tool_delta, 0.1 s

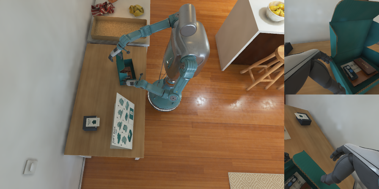R -150 1252 894, 9 100 3, -95 9 -29, 62, tips 15 8 125, 21 85 125, 4 86 125. L -32 1446 784, -8 80 60, 99 -2 16, 92, tips 15 7 124, 21 -99 126, 4 -101 125. Base. Camera 1544, 6 91 41, 100 -6 0

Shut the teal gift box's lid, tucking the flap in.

R499504500500500495501t500500500i500500500 L510499505506500492501t500500500i500499500m500500500 B500500500
